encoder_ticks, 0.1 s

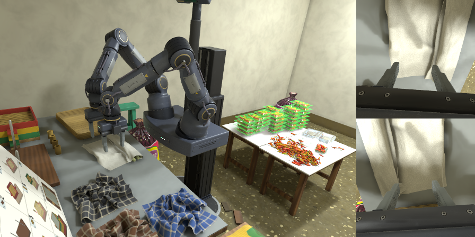R joints -16 44 11 93 -31 58 -47, 473 -42 849, -4 0 -100, 100 3 -4, 64. L joints -6 38 12 99 -31 55 -52, 470 108 849, -4 -1 -100, -100 -3 4, 64. Torso joints 445. Base. Camera 837 997 1390, -57 -72 -39, -80 59 7
1864,2553,2177,3102,1700,2710,1516,64,1975,2478,2179,3172,1695,2679,1462,64,445,0,0,2048

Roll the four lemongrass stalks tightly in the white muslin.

1879,2595,2175,3039,1702,2728,1486,64,1980,2524,2174,3111,1692,2696,1444,64,445,0,0,2048
